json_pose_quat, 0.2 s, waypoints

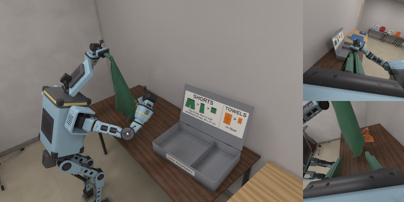R 529 -304 373, 9 87 -48, 100 -9 1, 70. L 520 22 674, 10 -96 -26, -99 -11 1, 4. Base. Camera -305 -1513 1267, 53 66 -53, 74 -66 -9
{"right": {"position": [0.529, -0.304, 0.373], "rotation": [0.339, -0.635, -0.582, -0.379], "gripper": 0.070}, "left": {"position": [0.520, 0.022, 0.674], "rotation": [0.410, 0.592, -0.528, 0.451], "gripper": 0.004}, "base": [0.000, 0.000, 0.000]}

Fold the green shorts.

{"right": {"position": [0.529, -0.313, 0.342], "rotation": [0.344, -0.632, -0.582, -0.377]}, "left": {"position": [0.525, 0.024, 0.722], "rotation": [0.389, 0.612, -0.526, 0.445], "gripper": 0.006}}
